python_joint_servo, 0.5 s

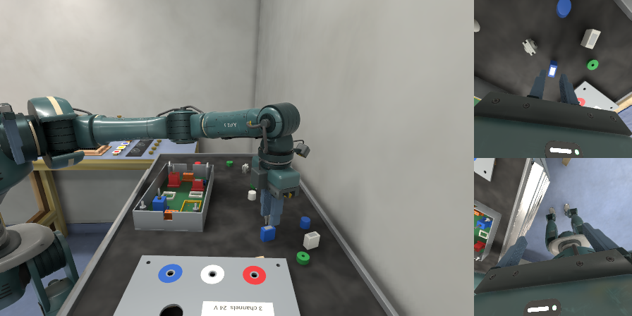R joints 127 7 -81 97 -52 97 -84, 284 51 1300, 0 0 -100, 0 -100 0, 110. L joints 93 51 -77 55 -98 104 -110, 552 464 1148, 0 1 -100, 92 -39 0, 27. Torso joints 495. Base. Camera 799 80 1457, -63 69 -37, 73 68 3
right.servo_j([2.213, 0.116, -1.412, 1.686, -0.904, 1.694, -1.474])
right.gripper.move(0.110)
left.servo_j([1.628, 0.892, -1.343, 0.957, -1.710, 1.814, -1.922])
left.gripper.move(0.027)
torso.move(0.495)
base.move(0.000, 0.000, 0.000)

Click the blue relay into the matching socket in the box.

right.servo_j([2.213, 0.117, -1.412, 1.687, -0.904, 1.694, -1.474])
left.servo_j([1.547, 0.922, -1.347, 1.006, -1.704, 1.736, -1.893])
